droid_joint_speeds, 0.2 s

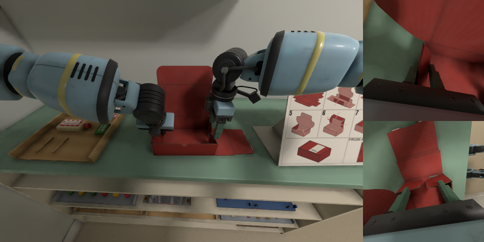R joints 146 22 -110 88 -67 80 -32, 548 -97 78, 1 2 -100, -100 -3 -1, 73. L joints 149 23 -119 109 79 -68 89, 559 106 38, 46 8 -88, 5 -100 -7, 28. Torso joints 330. Base. Camera 221 4 380, 76 4 -65, 5 -100 0

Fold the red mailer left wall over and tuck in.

[0.00, -0.01, 0.00, -0.01, 0.00, 0.00, 0.00, 0.33, -0.14, 0.16, -0.01, 0.41, -0.99, -0.09, 0.61, 0.83, 0.000, 0.000, 0.000, 0.00]
